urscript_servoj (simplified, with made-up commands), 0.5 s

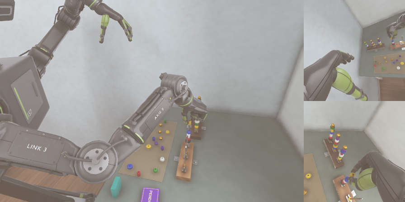R joints 68 19 -45 69 48 -77 26, 661 -110 149, -3 17 -98, 99 17 0, 2, tips 15 34 125, 16 58 126, 7 44 70, -10 40 62, -21 39 56. L joints 137 39 -89 101 -81 96 -117, 425 142 438, 0 0 -100, -100 0 0, 96, tips 15 12 123, 21 -106 124, 4 -106 125, -13 -107 122, -28 -104 102. Torso joints 372. Base. Camera 393 -632 544, 19 86 -47, 97 -24 -4
right: servoj([1.1952, 0.3395, -0.7812, 1.2036, 0.8341, -1.3388, 0.4584])
right: rq_move(249)
right: set_thumb([0.015, 0.034, 0.125])
right: set_index([0.016, 0.058, 0.126])
right: set_middle([0.007, 0.044, 0.070])
right: set_ring([-0.010, 0.040, 0.062])
right: set_little([-0.021, 0.039, 0.056])
left: servoj([2.3931, 0.6880, -1.5546, 1.7688, -1.4121, 1.6696, -2.0507])
left: rq_move(0)
left: set_thumb([0.015, 0.012, 0.123])
left: set_index([0.021, -0.106, 0.124])
left: set_middle([0.004, -0.106, 0.125])
left: set_ring([-0.013, -0.107, 0.122])
left: set_little([-0.028, -0.104, 0.102])
set_torso([0.372])
set_base([0.000, 0.000, 0.0000])

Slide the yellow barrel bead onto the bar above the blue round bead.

right: servoj([1.1400, 0.3429, -0.7885, 1.2046, 0.8113, -1.2866, 0.4554])
right: rq_move(254)
right: set_thumb([0.015, 0.036, 0.124])
right: set_index([0.016, 0.056, 0.125])
right: set_middle([0.007, 0.043, 0.070])
right: set_ring([-0.010, 0.041, 0.062])
